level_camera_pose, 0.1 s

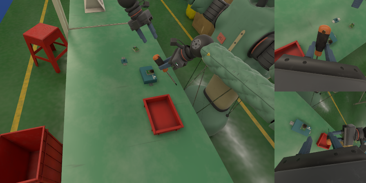R 74 452 690, 54 80 -27, 72 -61 -35, 57. L 140 524 573, -59 75 29, 44 0 90, 32. Camera 718, 2 79 61, 100 -2 0
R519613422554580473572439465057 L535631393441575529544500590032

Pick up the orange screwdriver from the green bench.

R522612419552577463563436456057 L536630399444573539557500582022
